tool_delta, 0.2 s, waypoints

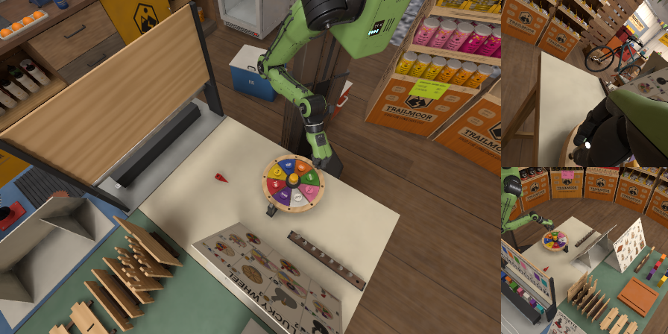R 208 766 410, -6 99 -11, 34 -8 -94, 4, tips 15 37 124, 24 55 125, 6 57 125, -10 43 57. Base. Camera 849, -6 89 46, 100 6 0

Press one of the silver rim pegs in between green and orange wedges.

R502498503501499499496t500512496i499496498m500493497r500499499
